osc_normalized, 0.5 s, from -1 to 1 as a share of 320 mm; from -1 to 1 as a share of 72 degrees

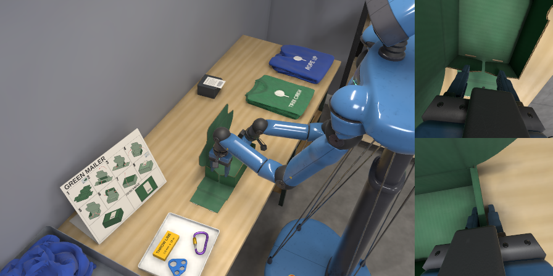R 544 -115 806, 46 -9 -88, 0 -100 10, 20. L 534 126 866, 1 0 -100, -100 0 -1, 59. Base. Camera 36 1213 2230, 33 -64 -70, -88 -47 1

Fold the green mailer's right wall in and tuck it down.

[0.005, 0.003, 0.007, 0.000, 0.004, 0.003, 0.76, 0.000, 0.000, 0.000, 0.000, 0.000, 0.000, -0.27, 0.000, 0.000, 0.000]
